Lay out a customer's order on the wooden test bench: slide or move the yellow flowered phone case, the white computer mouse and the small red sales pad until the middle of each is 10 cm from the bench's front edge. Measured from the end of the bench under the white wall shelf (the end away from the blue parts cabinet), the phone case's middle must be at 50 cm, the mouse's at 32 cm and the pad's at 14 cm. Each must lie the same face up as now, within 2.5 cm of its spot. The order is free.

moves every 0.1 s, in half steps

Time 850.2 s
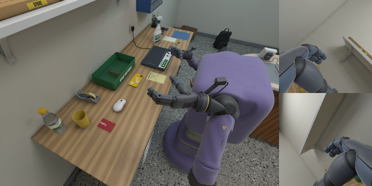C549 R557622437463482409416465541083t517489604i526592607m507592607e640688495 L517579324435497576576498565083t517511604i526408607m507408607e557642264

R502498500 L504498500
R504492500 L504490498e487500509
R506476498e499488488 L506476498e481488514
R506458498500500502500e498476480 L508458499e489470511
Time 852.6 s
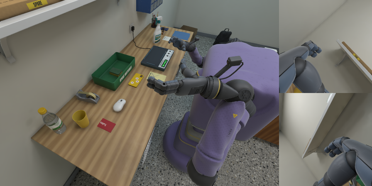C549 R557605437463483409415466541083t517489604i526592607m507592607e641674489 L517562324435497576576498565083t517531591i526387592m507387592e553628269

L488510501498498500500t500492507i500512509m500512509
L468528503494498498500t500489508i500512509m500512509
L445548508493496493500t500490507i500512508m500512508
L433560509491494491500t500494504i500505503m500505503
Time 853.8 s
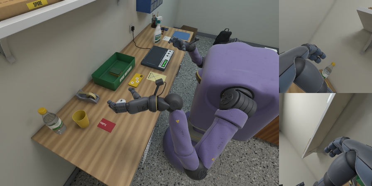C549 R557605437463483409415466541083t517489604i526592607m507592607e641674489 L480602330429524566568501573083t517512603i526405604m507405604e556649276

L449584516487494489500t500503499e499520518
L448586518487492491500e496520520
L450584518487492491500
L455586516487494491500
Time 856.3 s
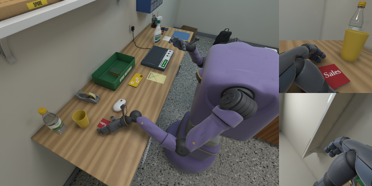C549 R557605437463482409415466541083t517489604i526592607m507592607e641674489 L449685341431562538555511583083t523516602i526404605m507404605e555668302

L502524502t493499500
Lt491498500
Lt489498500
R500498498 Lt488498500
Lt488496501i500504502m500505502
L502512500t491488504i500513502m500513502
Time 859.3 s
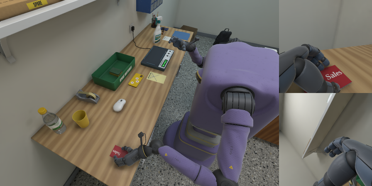C549 R557605437463482409415466541083t517489604i526592607m507592607e641674489 L475684298432564536556513582043t521490606i526432606m507432606e582652264

Lt497490499i500506499m500503500e500494496
Lt497493500i500504500m500502500
Lt497495500i500503500m500501500
Lt497496500i500502500
L504506498t496503500i500496500m500495500
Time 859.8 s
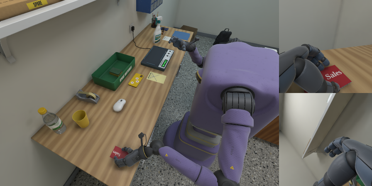C549 R557605437463482409415466541083t517489604i526592607m507592607e641674489 L475683297432564536555513582042t520489606i526432606m507432606e583651263

L504498498t496515499i500481499m500482499
L504484498t498529494i500471496m500469495
L504464502t498528493i500471494
L504456520500508500500t497521493i500482495m500482495
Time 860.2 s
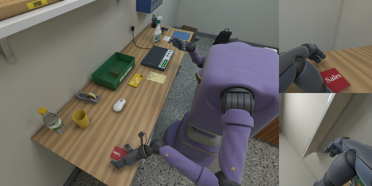C549 R557605437463483409415466541083t517489604i526592607m507592607e641674489 L476679298433565536556512582083t518515602i526403602m507403602e582649262

L508460545500516500500t499510495e485472491
L510468573500524500500t499504498e476474494
L512472595502530500500e470482502
L515474608502534500500e465486507
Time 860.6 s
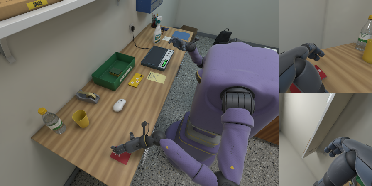C549 R557605437463483409415466541083t517489604i526592607m507592607e641674489 L478673315442565549570511570083t517521599i526398601m507398601e578644261

L515476608500534500500e461490511
L515482608500536500500e460500519
L515486610502536500500e462514525
L515486610502534500500e461524533
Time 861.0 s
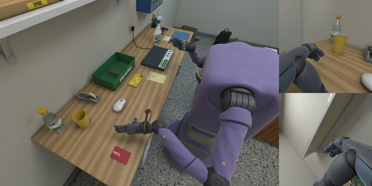C549 R557605437463483409415466541083t517489604i526592607m507592607e641674489 L481670339456565562586511550083t517521599i526398601m507398601e570644264

L515490610502534500500e459530541
L513490609502534500500
L513492609500536500500
L515492612500536500500
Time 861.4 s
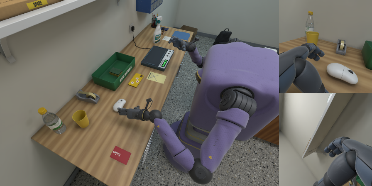C549 R557605437463483409415466541083t517489604i526592607m507592607e641674489 L483669359471565571595510529083t517521599i526398601m507398601e562651273

L515494610502534500500
L515496610502534500500
L513498609500534500500
L513498611500534500500e452506570
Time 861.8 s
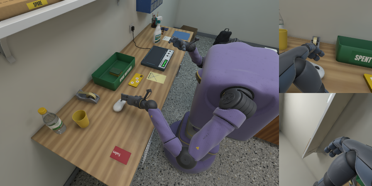C549 R557605437463483409415466541083t517489604i526592607m507592607e641674489 L487669384490564576599510504083t517521599i526398601m507398601e552656287

L515500610502534500500e454500573
L515500610502534500500
L515502610502534500500
L513504611500534500500
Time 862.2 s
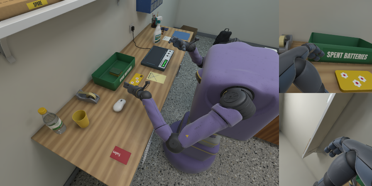C549 R557605437463483409415466541083t517489604i526592607m507592607e641674489 L490670410512563576597510476083t517521599i526398601m507398601e543656303

L513508611500534500500
L515510610500534500500
L515514608502534500500
L512516593502528500500
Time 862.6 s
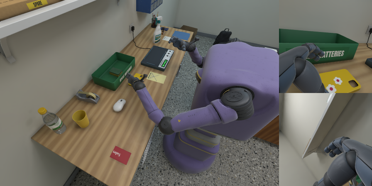C549 R557605437463482409415466541083t517489604i526592607m507592607e641674489 L493673434531563571588510453083t517521599i526398601m507398601e536652323

L510516571500522500500
L509510539500514500500
L505502512
hold
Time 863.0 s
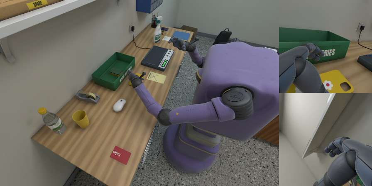C549 R557605437463482409415466541083t517489604i526592607m507592607e641674489 L494675441537563569583510446083t517521599i526398601m507398601e535651334

hold
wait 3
L504496496
hold
hold
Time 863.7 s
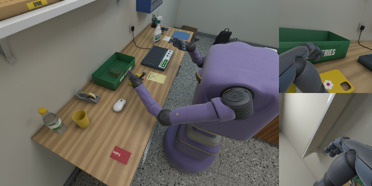C549 R557605437463482409415466541083t517489604i526592607m507592607e641674489 L494675441537563569583510446083t517521599i526398601m507398601e535651334

L502496498
hold
L502502498t500494504i500509506m500509506
L502518500t500489506i500512506m500512506
L504530500i500512505m500512505
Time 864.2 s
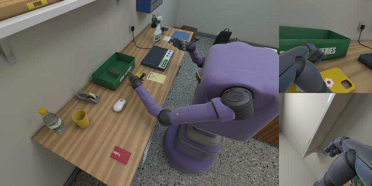C549 R557605437463482409415466541083t517489604i526592607m507592607e641674489 L494678441537563569583510446083t516515603i526407606m507407606e536652334

L502534500t500488504i500513502m500513502
L502530498t500494502i500501501m500500501
L502524498t500494502i500501501m500500501
L502514498i500504500m500504500
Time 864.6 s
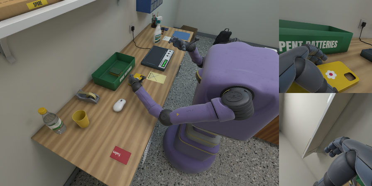C549 R557605437463482409415466541083t517489604i526592607m507592607e641674489 L494684441537562569583510446080t518508605i526412607m507412607e538654336

Lt499494500i500503499m500503499
L507506493t498495500
L512504479498500502500i500503499m500503499
L516504457t497497501i500502500m500501500e496502450
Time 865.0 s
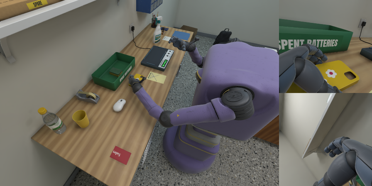C549 R557605437463482409415466541083t517489604i526592607m507592607e641674489 L495684438537563568583510446072t521503606i526415606m507415606e538655334

L522502432498500504500t496494501i500506500m500504500
L527502414t496489502i500509501m500505501
L532502406496500502500t495488501i500510501m500506501
L534502404496500502500t495488501i500510501
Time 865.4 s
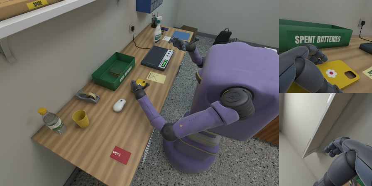C549 R557605437463482409415466541083t517489604i526592607m507592607e641674489 L500684421536564568584510446070t521501606i526416607m507416607e539655316

L534502402496500502500m500506500
L532504402496500502500i500510500
L534504404496502502500t495489501
L534502402496502502500
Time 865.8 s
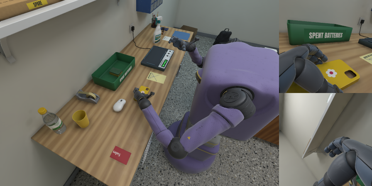C549 R557605437463482409415466541083t517489604i526592607m507592607e641674489 L505684404535566567584510446070t522501606i526416607m507416607e544652296

L534504402496502502500
L532504408496500502500e530458422
L531504416496500502500
L526504432
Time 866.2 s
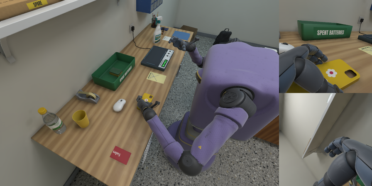C549 R557605437463482409415466541083t517489604i526592607m507592607e641674489 L512684383534568565584510446070t522501606i526416606m507416606e550644279

L520504451t493489500
L512504471
hold
L506504495
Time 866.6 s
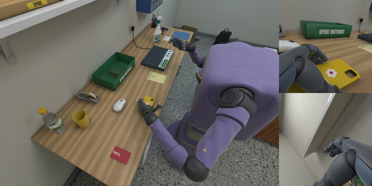C549 R557605437463482409415466541083t517489604i526592607m507592607e641674489 L513684378534568565584510446070t522501606i526416606m507416606e553641274

hold
hold
L504498498t495494501i500506500m501503500
L504488498t499499500i500501500m500501500
L504470498498502502500t501502500i500498500m500498500
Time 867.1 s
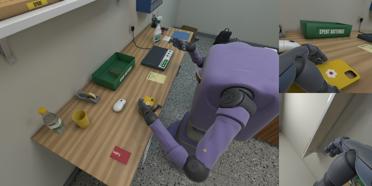C549 R557605437463483409415466541083t517489604i526592607m507592607e641674489 L514684378534568565584510446070t521502606i526416606m507416606e553640274

L502450500t502503500i500496500m500496500
L488446499500496500500t501507499i500492500m500492500
L470450500502494498500t498512496i500490498m500488497
L446454498502492498500t496509496m500492498
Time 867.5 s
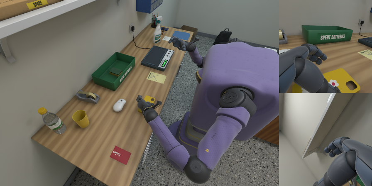C549 R557605437463482409415466541083t517489604i526592607m507592607e641674489 L510674378533568565584509447083t521510605i526408606m507408606e552636273

L426456496502488498500
L416462497504486496500t497502499
L414470497504488496500
L412478497502488498500
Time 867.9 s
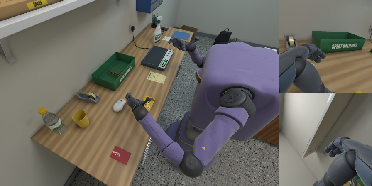C549 R557605437463483409415466541083t517489604i526592607m507592607e641674489 L495667377529566569588509454083t518515602i526404604m507404604e548638278

L410488495502488498500
L408498495502488496500
L414508497502488496500e470514554
L432518498502488498500
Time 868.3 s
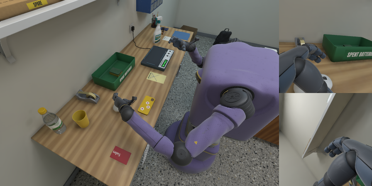C549 R557605437463483409415466541083t517489604i526592607m507592607e641674489 L473666376525564573593507463083t517515602i526404604m507404604e542641288

L454522498502490500500
L480516498
hold
L502498500
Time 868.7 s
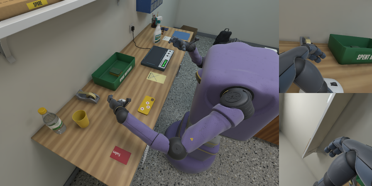C549 R557605437463483409415466541083t517489604i526592607m507592607e641674489 L466669376522563575594507467083t517515602i526404604m507404604e540643293

hold
L502500500t500496502i500506502m500506502
L502516500t500488503i500512502m500512502
L502534502t500488503
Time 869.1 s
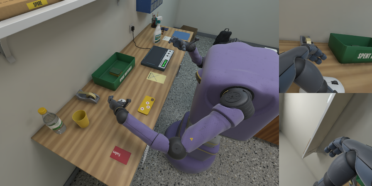C549 R557605437463482409415466541083t517489604i526592607m507592607e641674489 L466672376521563575594507467081t517509605i526412606m507412606e540644293

L502544502t500490502i500512501m500512501
L504542502t500496500i500512500m500512500
L504534500t500499500i500510500m500510500
L504522500t500495500i500505500m500505500
